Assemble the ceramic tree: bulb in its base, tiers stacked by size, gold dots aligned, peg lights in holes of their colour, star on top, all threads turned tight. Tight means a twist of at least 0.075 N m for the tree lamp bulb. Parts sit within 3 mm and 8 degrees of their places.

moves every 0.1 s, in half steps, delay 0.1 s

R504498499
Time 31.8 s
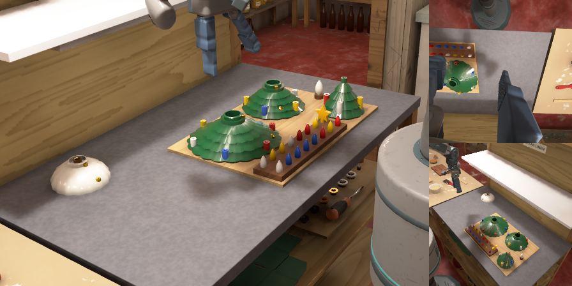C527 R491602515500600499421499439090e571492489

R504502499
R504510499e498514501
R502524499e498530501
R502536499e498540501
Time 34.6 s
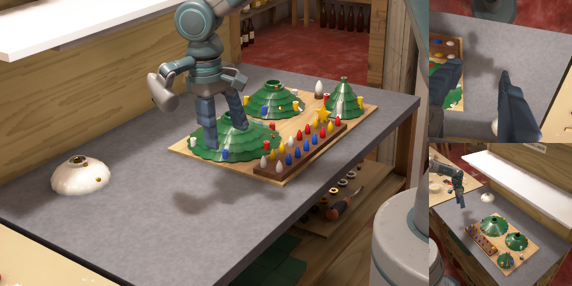C527 R489641516505600496431501428066e567531491

R467532516492442475500
R466534517496438474500
R466534519498438473500
R467532521502438474500
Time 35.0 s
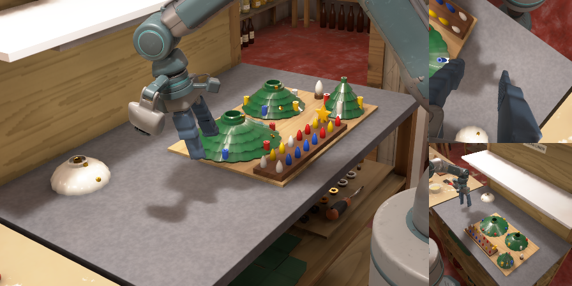C527 R481649519526597498470507405066e548540495

R464530524504438474500
R462522527504438474500
R457516530507438475500
R451508536507440475500
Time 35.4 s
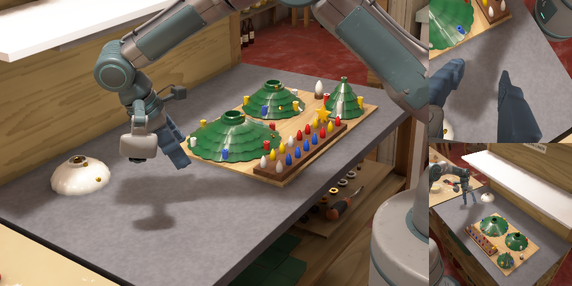C527 R471655526542588520525510404066e528556495

R444502541509442474500
R438500544511442476500
R437498545515442474500
R435498546518442476500
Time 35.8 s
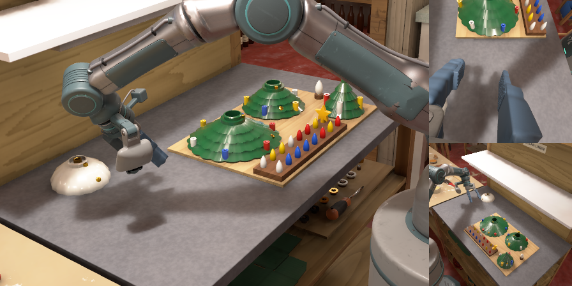C527 R460656534545579542560507421066e519566493

R431498547519442479500
R430494549522440483500
R429494547524440484500
R428494546527442487500
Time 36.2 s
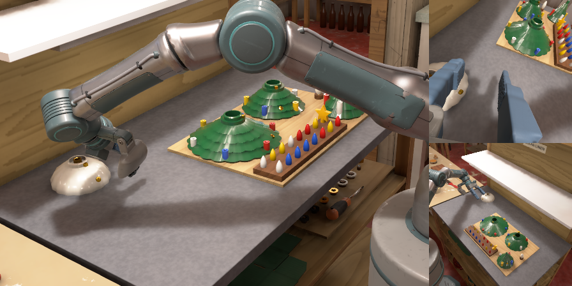C527 R442656546530562572592503460066e511579489

R425494547529442491500
R424496545528442495500
R425496542527442498500
R434496535525446500500
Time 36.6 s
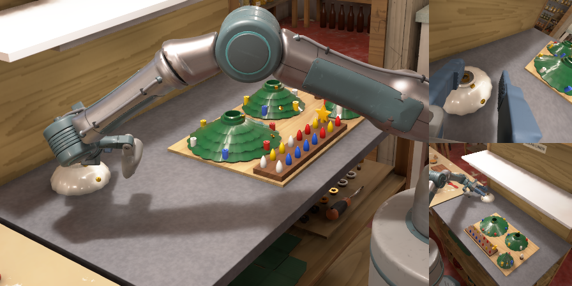C527 R425656556499544590600501501066e510580489

R443498531521454502500
R458502521516464503500
R473504515509476503500
R487500506505486503500
